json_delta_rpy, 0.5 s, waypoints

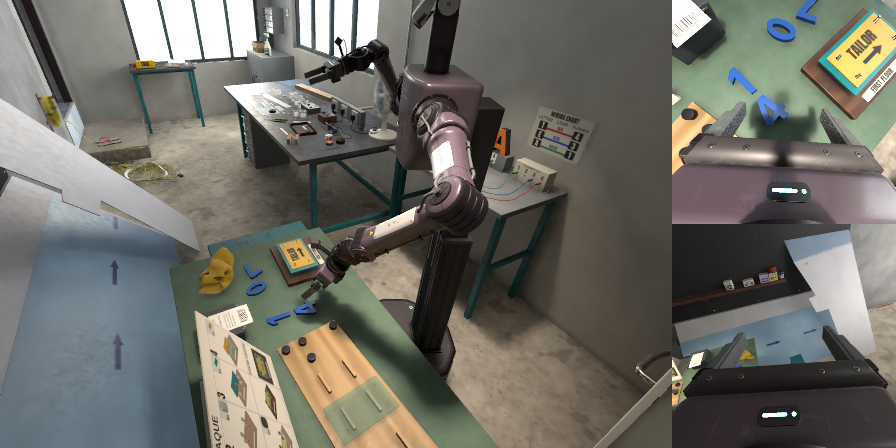R 451 -311 588, 93 23 -29, 23 -97 -2, 110. L 402 303 107, 53 -22 -82, -39 -92 0, 108. Base. Camera 334 1091 878, 0 -82 -57, -100 -2 2

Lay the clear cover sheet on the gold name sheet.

{"right": {"position": {"x": 0.1, "y": 0.4, "z": 0.0}, "rotation": {"roll": 0.0, "pitch": 0.1, "yaw": 0.0}}, "left": {"position": {"x": -71.7, "y": 179.6, "z": -0.6}, "rotation": {"roll": -0.2, "pitch": 0.0, "yaw": 33.8}}, "base": {"forward": 0.0, "left": -0.1, "turn_left": 0.0}}
